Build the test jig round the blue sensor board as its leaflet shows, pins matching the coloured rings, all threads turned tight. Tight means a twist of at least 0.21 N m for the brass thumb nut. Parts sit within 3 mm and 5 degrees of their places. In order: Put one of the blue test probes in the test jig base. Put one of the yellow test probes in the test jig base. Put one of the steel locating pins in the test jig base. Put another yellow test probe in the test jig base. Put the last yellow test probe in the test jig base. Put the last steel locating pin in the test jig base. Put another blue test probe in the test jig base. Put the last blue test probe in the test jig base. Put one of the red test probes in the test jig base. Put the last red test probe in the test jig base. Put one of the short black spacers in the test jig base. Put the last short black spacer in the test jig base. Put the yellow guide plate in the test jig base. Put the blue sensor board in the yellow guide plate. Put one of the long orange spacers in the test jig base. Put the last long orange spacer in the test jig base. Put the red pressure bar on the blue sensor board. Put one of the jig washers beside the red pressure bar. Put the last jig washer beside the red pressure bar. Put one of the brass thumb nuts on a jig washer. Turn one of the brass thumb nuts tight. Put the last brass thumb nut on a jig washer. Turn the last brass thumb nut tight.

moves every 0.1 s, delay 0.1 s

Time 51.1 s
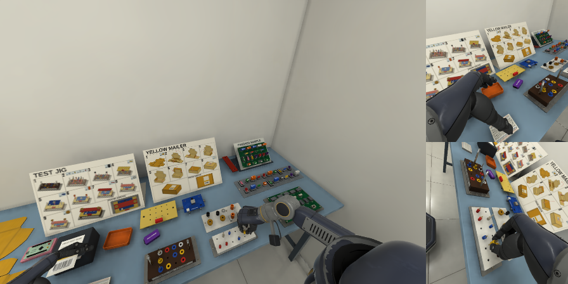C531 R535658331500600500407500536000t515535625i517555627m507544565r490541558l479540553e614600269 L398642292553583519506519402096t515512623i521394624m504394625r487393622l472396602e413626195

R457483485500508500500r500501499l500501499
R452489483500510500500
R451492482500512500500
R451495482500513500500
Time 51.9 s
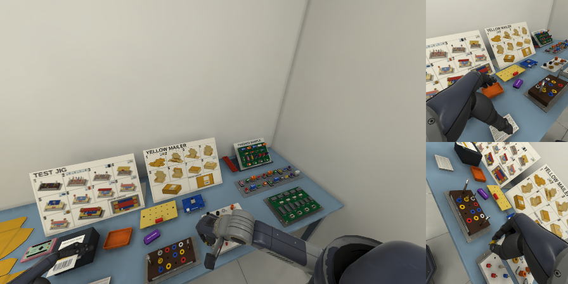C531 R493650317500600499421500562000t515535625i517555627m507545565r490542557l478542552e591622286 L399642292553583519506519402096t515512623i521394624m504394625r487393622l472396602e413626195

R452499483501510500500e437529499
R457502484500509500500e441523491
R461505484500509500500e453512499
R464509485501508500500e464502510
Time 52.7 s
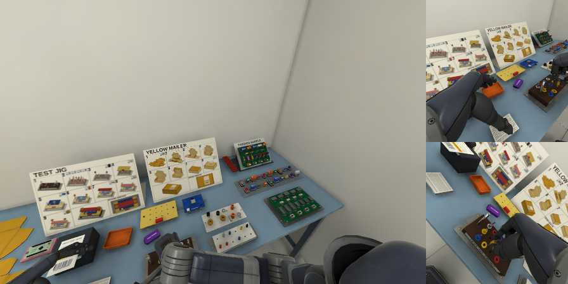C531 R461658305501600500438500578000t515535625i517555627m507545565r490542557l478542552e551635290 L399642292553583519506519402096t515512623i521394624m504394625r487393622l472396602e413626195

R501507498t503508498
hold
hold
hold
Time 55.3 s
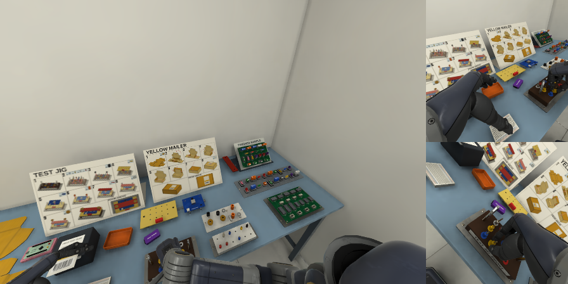C531 R461667306500600500438500578004t516531626i517555626m507545565r490542557l478542552e554637284 L399642292553583519506519402096t515512623i521394624m504394625r487393622l472396602e413626195

Rt499499499i498510497m500500506r500498506l500499503
Ri499503499m500500505r500499505l501498504
Rt500503500i500498501m500499503r500500503l501499504
Rt500502500i500497501m500500502r500500502l501499503
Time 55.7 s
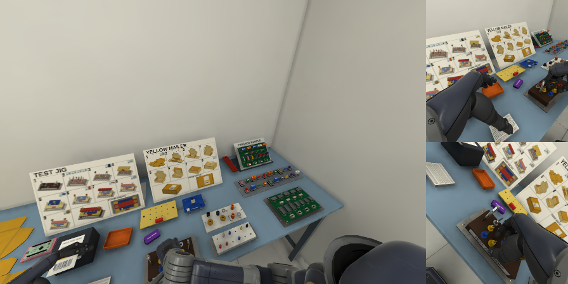C531 R461667306500600500438500578012t515528624i515567624m507544571r490540563l478540556e554637284 L399642292553583519506519402096t515512623i521394624m504394625r487393622l472396602e413626195

Rm500500502r500500502
Rl500500501
hold
R501494499
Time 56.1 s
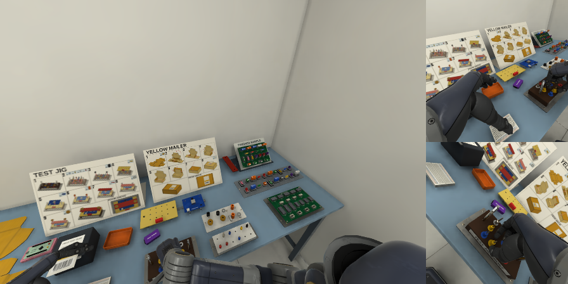C531 R461667306500600500438500578009t515530624i515564625m507543573r490541565l479539559e554637284 L399642292553583519506519402096t515512623i521394624m504394625r487393622l472396602e413626195

R501486499
R503476499e495495514
R506467500e494493518
R516465501499497500500r500499501
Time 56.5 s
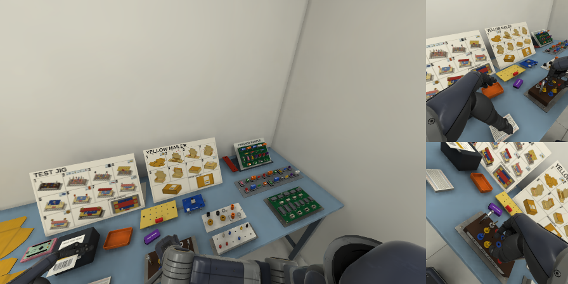C531 R461659306500600500438500578009t515530624i515564625m507543574r490541565l478539560e553636287 L399642292553583519506519402096t515512623i521394624m504394625r487393622l472396602e413626195

R530469502499493500500
R538478503500490500500
R537487503500488500500
R534493504500487500500e536494493
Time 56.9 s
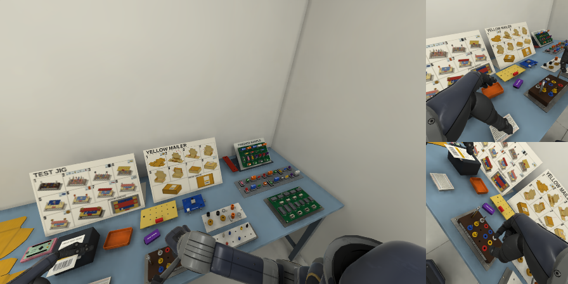C531 R474648307500600500429500570009t515530624i515564625m507543574r490540566l478539560e559636285 L399642292553583519506519402096t515512623i521394624m504394625r487393622l472396602e413626195

R537497506500485500500e552480512
R543500509500483499500e562471510
R548501512500484499500e563467497
R550500515499486500500t500499500e559464489
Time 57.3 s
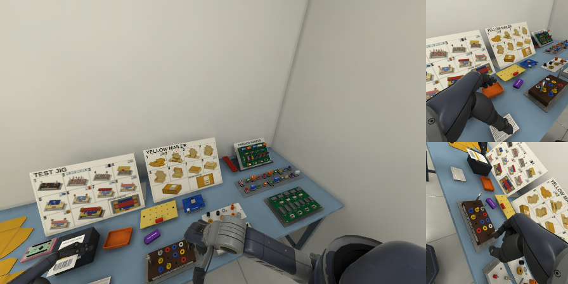C531 R491647310500600500414500551009t515530624i515564625m507543574r490540566l478539560e580629285 L399642292553583519506519402096t515512623i521394624m504394625r487393622l472396602e413626195

R550500519499489500500e550465484
R548501523500492500500e539469482
R545503527500495500500e529475483
R543504530
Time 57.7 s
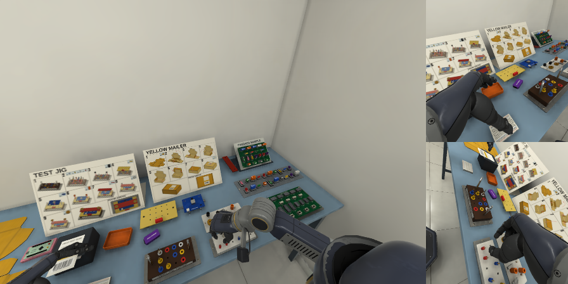C531 R512647320500600500407500538010t515529624i515564625m507543574r490540566l478539560e602614279 L399642292553583519506519402096t515512623i521394624m504394625r487393622l472396602e413626196

R540507533499498500500
R538511533
R533517529
R526523524501501500500
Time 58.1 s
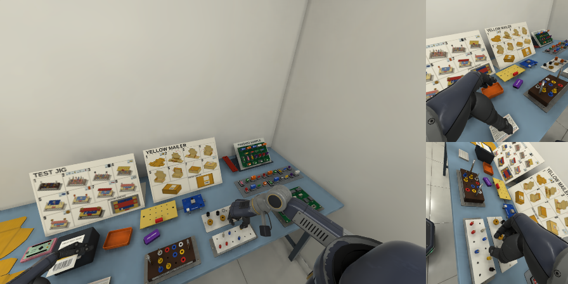C531 R529651334500600499406500535010t515529624i515564625m507543574r490540566l478539560e609607274 L399642292553583519506519402096t515512623i521394624m504394625r487393622l472396602e413626195

R516523515
R507520505
R502512500
R500504499
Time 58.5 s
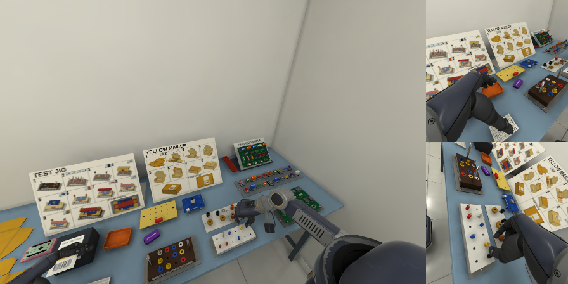C531 R535661340500600500407500536010t515529624i515564625m507543574r490540566l478539560e608609273 L399642292553583519506519402096t515512623i521394624m504394625r487393622l472396602e413626195

hold
hold
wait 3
R499499499
hold
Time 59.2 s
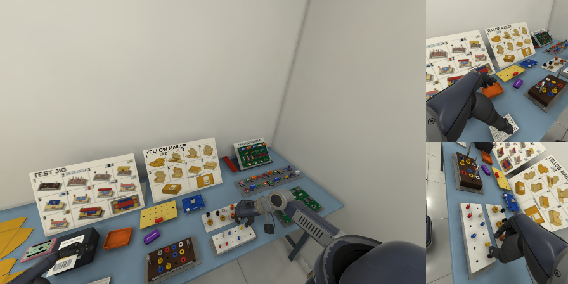C531 R535661340500600500407500536010t515529624i515564625m507543574r490540566l478539560e608610273 L399642292553583519506519402096t515512623i521394624m504394625r487393622l472396602e413626195

hold
hold
R500508499
R500517499t500505500i500496500
R501518499i500495500
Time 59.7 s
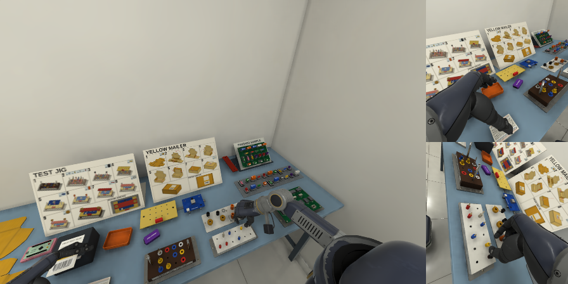C531 R535662340500600500407500536010t515529624i515564625m507543574r490540566l478539560e607610273 L399642292553583519506519402096t515512623i521394624m504394625r487393622l472396602e413626195

R500515499t500505500i501495500
R500509499t500505500i501494500
Rt500505500i501495500
Rt500505500i501494500
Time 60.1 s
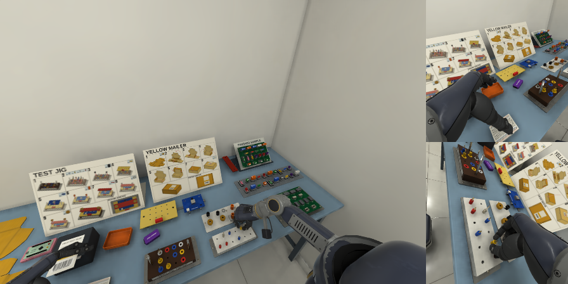C531 R535669340500600500407500536001t515535625i516559626m507543574r490540566l478539560e605613272 L399642292553583519506519402096t515512623i521394624m504394625r487393622l472396602e413626195

Rt500503499i500496499
Rt501507497i501492497m500500498r500500497l501501498
Rm500500497
Rt501510497i502491497m500500497r500500497l501500497
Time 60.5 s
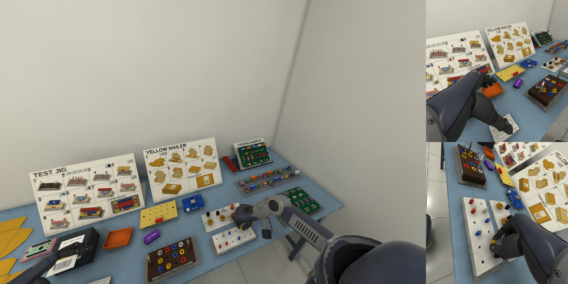C531 R535669340500600500407500536000t515535625i516556626m507543573r490540566l479539559e605613272 L399642292553583519506519402096t515512623i521394624m504394625r487393622l472396602e413626195

Rm500500497r500500497l500500498
R500498499
R500493499i501491497m500500497r500500497l500500498e503495503
R501487499
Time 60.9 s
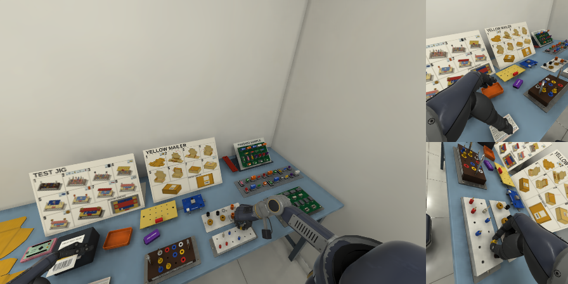C531 R535669340500600500407500536000t515536624i517556626m507543569r490540562l479540556e605613271 L399642292553583519506519402096t515512623i521394624m504394625r487393622l472396602e413626195

R501483499m500500497r500501497l500501498
R499479499
R495472498
R488465495m500501498r500501499l500501498
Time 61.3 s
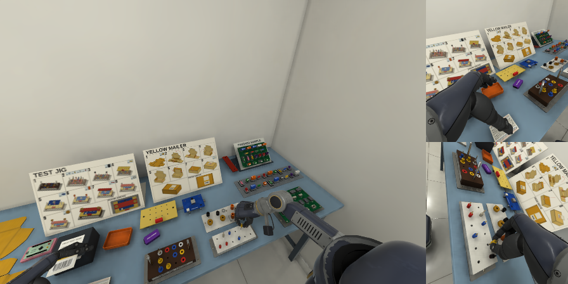C531 R535662340500600500407500536000t515536624i516556626m507544566r490540559l478541554e607610273 L399642292553583519506519402096t515512623i521394624m504394625r487393622l472396602e413626195

R476464490
R465468486e498492524
R457477484r499501499e492496529
R453485482e485503532
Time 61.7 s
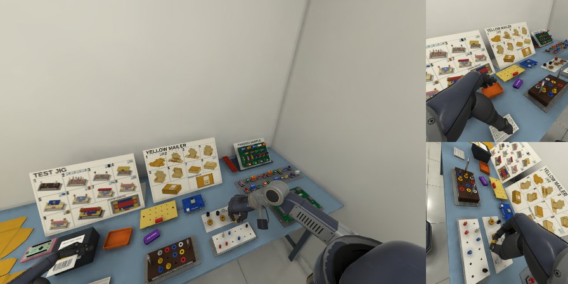C531 R524647336500600500407500536000t515536624i516556626m507545564r490541558l478541552e608606280 L399642292553583519506519402096t515512623i521394624m504394625r487393622l472396602e413626195

R451491481e478508533
R450495481e473510534
R450498481
R450499481500500501500
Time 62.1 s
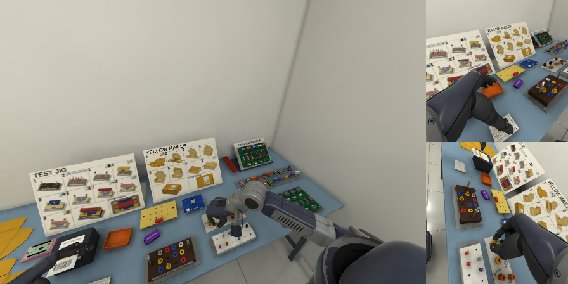C531 R503643328501600500407501536000t515536624i516556626m507545564r490542557l478542552e599608295 L399642292553583519506519402096t515512623i521394624m504394625r487393622l472396602e413626195

R450499481
R451502481
R456511483e460509519
R465521486
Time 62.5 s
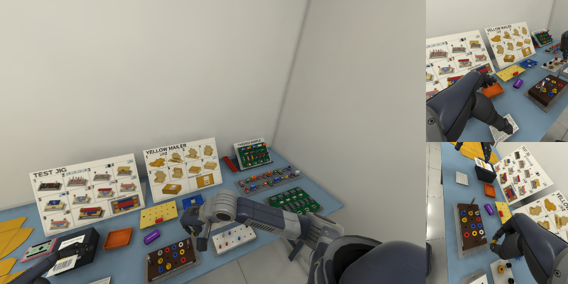C531 R481643320500600500407500536000t515536624i516556626m507545564r490542557l478542552e580614308 L399642292553583519506519402096t515512623i521394624m504394625r487393622l472396602e413626195

R481531491
R495537496
R501531499
R502521500
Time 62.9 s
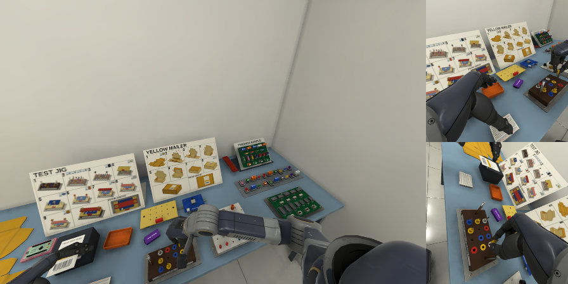C531 R471656316500600500407500536000t515536624i516556626m507545564r490542557l478542552e573619307 L399642292553583519506519402096t515512623i521394624m504394625r487393622l472396602e413626195

R502510500
hold
hold
Rt502509498
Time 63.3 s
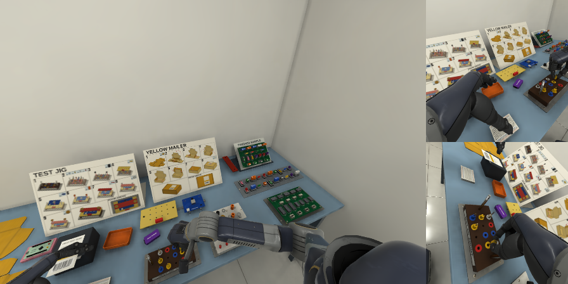C531 R471661316500600500407500536000t515536624i516556626m507545564r490542557l478542552e573621304 L399642292553583519506519402096t515512623i521394624m504394625r487393622l472396602e413626195

hold
R502500500
hold
hold
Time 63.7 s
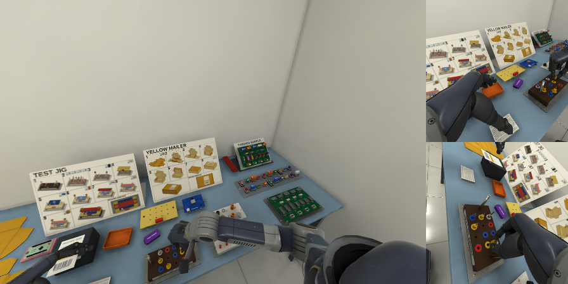C531 R471662317500600500407500536000t515536625i516556626m507545564r490542557l478542552e573621304 L399642292553583519506519402096t515512623i521394624m504394625r487393622l472396602e413626195

R501499500
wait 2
R501503499
R501506499
R501507499
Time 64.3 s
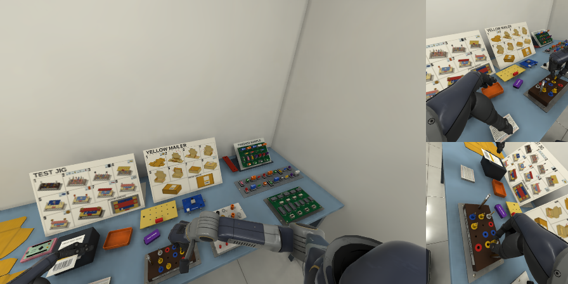C531 R471662317500600500407500536000t515536625i516556626m507545564r490542557l478542552e574621304 L399642292553583519506519402096t515512623i521394624m504394625r487393622l472396602e413626195

R501507499e501499500
R501507499
R502508500
hold
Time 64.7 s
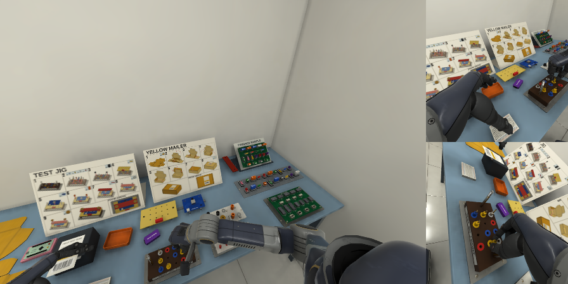C531 R471666317500600500407500536000t515536625i516556626m507545564r490542557l478542552e574621303 L399642292553583519506519402096t515512623i521394624m504394625r487393622l472396602e413626195

R501501499
hold
hold
Rt501507498i500493498
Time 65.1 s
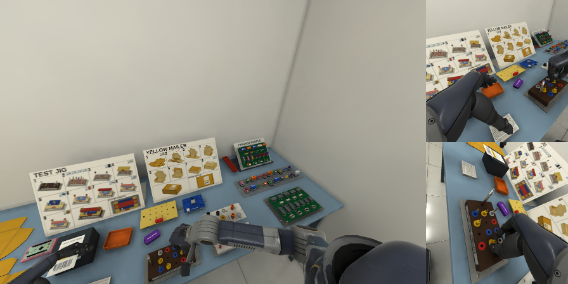C531 R471667317500600500407500536000t516536625i516556626m507545564r490542557l478542552e574622303 L399642292553583519506519402096t515512623i521394624m504394625r487393622l472396602e413626195

Rt500502499i500498499
Rt500499500i500501500
R501500500t500498500i500502500
Rt500497500i500503500
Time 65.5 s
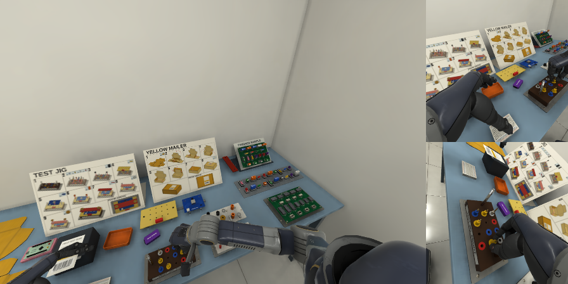C531 R471667317500600500407500536001t515535625i516558626m507545564r490542557l478542552e574622303 L399642292553583519506519402096t515512623i521394624m504394625r487393622l472396602e413626195

Rt500496500i500504500
Rt500495500i499506500m500501503r500499504l500500502
Rm500501504l501498505
Ri499502500m499500505l500499504
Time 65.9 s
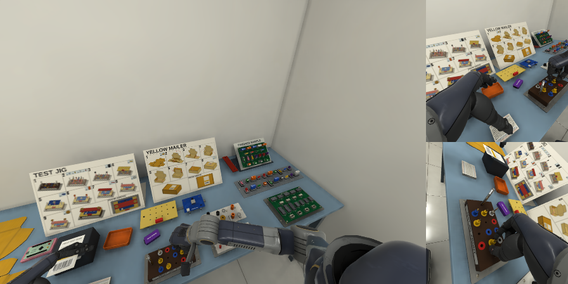C531 R471667317500600500407500536008t515530625i516563626m507545566r490541559l478541553e574622303 L399642292553583519506519402096t515512623i521394624m504394625r487393622l472396602e413626195

Ri500500499m500497505r500500502
Rm500498504r500500502l500500502
Rm500499504
R501498499t500500499r500500502
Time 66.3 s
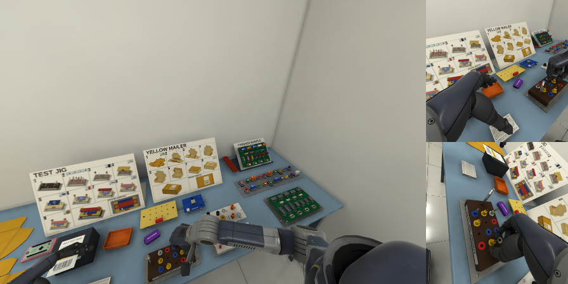C531 R471667317500600500407500536009t515529625i515564625m507543572r490541563l478540557e574622303 L399642292553583519506519402096t515512623i521394624m504394625r487393622l472396602e413626195

R501490499r500500502l500500501
R501481499m500501501r500500502
R501471499l501500501
R503463500r500499501
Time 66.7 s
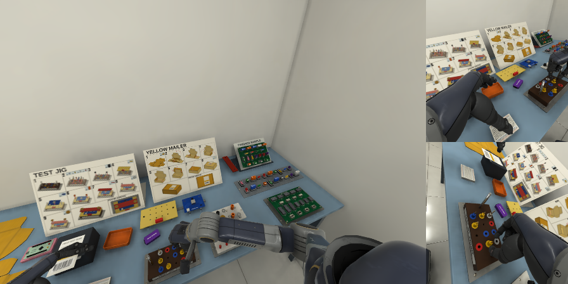C531 R471661317500600500407500536009t515529624i515564625m507543574r490541565l478540558e574621304 L399642292553583519506519402096t515512623i521394624m504394625r487393622l472396602e413626195

R513462504r500499501l501499501
R526465509500501500500
R539475513500503500500t500505499i500496499m500500498r500500499l500500499e532485494
R547487515500504500500t500501500i500499500m499500500r500501500l500499500e540487483
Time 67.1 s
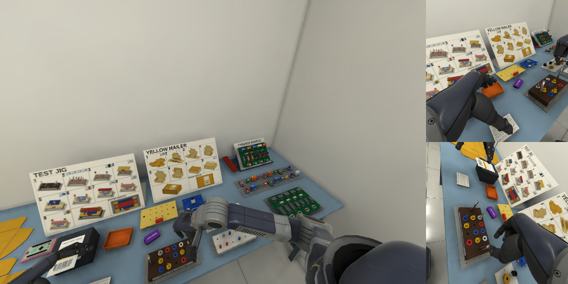C531 R479646320499600500407499537009t515529624i515564625m507544574r490540566l479539559e578616307 L399642292553583519506519402096t515512623i521394624m504394625r487393622l472396602e413626195

R550496516500504500500t500505499i500495499m500500498r500501498l500500499
R550502517500503500500t500497501i500503501m500500501r500500501l500500501
R549510517500503499500
R545518515500504499500
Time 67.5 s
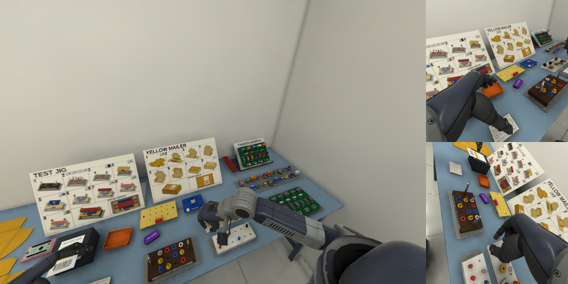C531 R500645327499600500410499543006t515531624i516562625m506544573r490540565l478539559e595611296 L399642292553583519506519402096t515512623i521394624m504394625r487393622l472396602e413626195

R534527511
R522532508
R511529504
R504521500
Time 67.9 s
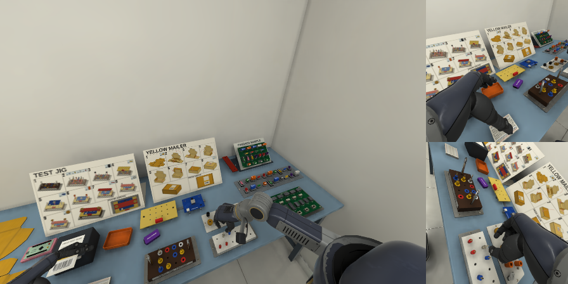C531 R514657332500600500411500545010t515529624i516564626m506544574r490540566l478539560e604611282 L399642292553583519506519402096t515512623i521394624m504394625r487393622l472396602e413626195

R501511499
Re501499502
hold
hold
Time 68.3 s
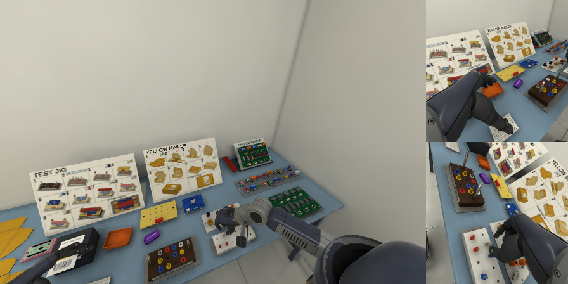C531 R514661332500600500411500545010t515529624i516564626m506544574r490540566l478539560e604611281 L399642292553583519506519402096t515512623i521394624m504394625r487393622l472396602e413626195

hold
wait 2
R499499499
hold
R500500499
